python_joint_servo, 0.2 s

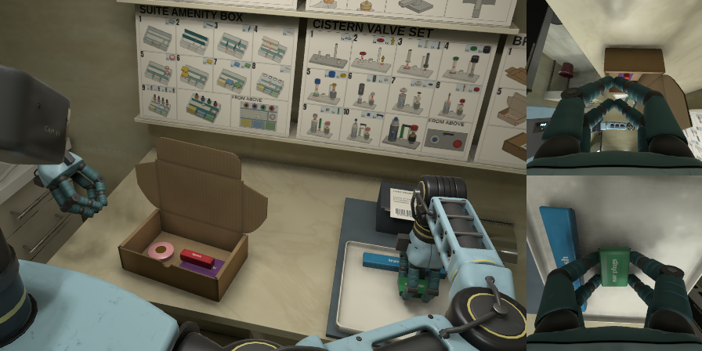R joints 80 62 -81 71 -95 89 2, 527 -450 33, 0 0 -100, -99 -11 0, 34, tips 18 -25 131, 19 26 131, -19 26 131, -19 -25 131. L joints 109 62 -115 90 -36 73 8, 481 205 133, -11 -69 -71, 99 -15 -1, 0, tips 18 6 130, 19 -7 130, -19 -6 130, -19 7 130. Torso joints 658. Base. Camera -146 -289 690, 82 18 -55, 24 -97 2
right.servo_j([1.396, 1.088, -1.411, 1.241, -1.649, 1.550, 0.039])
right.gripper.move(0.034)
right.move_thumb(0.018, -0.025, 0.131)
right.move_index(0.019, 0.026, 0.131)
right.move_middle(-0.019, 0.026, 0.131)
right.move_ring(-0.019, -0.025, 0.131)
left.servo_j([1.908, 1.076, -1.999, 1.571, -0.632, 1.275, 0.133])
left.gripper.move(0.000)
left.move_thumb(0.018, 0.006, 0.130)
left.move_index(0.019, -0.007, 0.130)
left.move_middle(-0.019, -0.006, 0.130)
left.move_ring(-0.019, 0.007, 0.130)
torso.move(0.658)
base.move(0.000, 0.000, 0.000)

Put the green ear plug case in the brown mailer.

right.servo_j([1.496, 1.096, -1.443, 1.258, -1.622, 1.620, 0.051])
right.gripper.move(0.020)
right.move_thumb(0.018, -0.012, 0.127)
right.move_index(0.019, 0.006, 0.125)
right.move_middle(-0.019, 0.006, 0.125)
right.move_ring(-0.019, -0.006, 0.125)
left.servo_j([1.912, 1.077, -1.998, 1.572, -0.632, 1.278, 0.136])
left.move_thumb(0.018, 0.004, 0.130)
left.move_index(0.019, -0.004, 0.129)
left.move_middle(-0.019, -0.003, 0.129)
left.move_ring(-0.019, 0.003, 0.129)
torso.move(0.656)
